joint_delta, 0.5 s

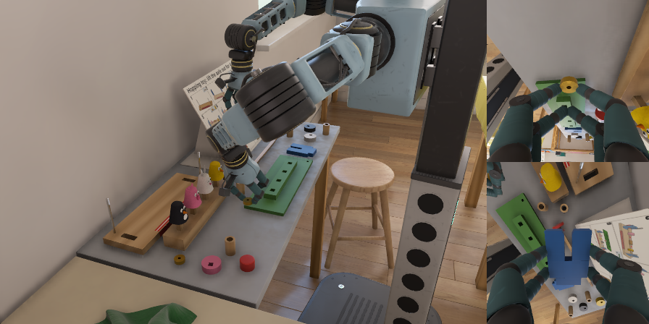R joints 102 0 -108 83 -75 74 -84, 424 76 198, 0 0 -100, 96 -29 0, 53, tips 19 -34 130, 19 35 131, -19 35 131, -19 -34 131. L joints 92 90 -129 127 -88 47 29, 295 257 70, -3 -43 -90, 100 1 -4, 18, tips 19 18 130, 19 -16 130, -19 -6 127, -19 6 127. Torso joints 719. Base. Camera -159 1012 631, 47 -75 -47, -85 -52 -3

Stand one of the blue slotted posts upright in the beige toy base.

R497499497499497497500485t500536488i500444468m500444469r500554469 L428544535492493479462485t500489497i500515494m500505497r500495497 T503 B500500500
